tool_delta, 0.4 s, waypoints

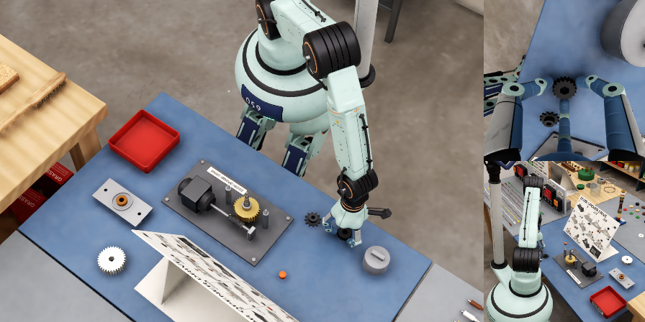R 270 1694 878, 0 100 -1, -61 -1 -79, 42, tips 0 -29 146, 25 15 146, -25 15 146. Base. Camera 1711, 0 84 55, 100 0 0

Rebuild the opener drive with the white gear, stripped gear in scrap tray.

R500500499500500500508t500496500i502501500m496502500 B500500500
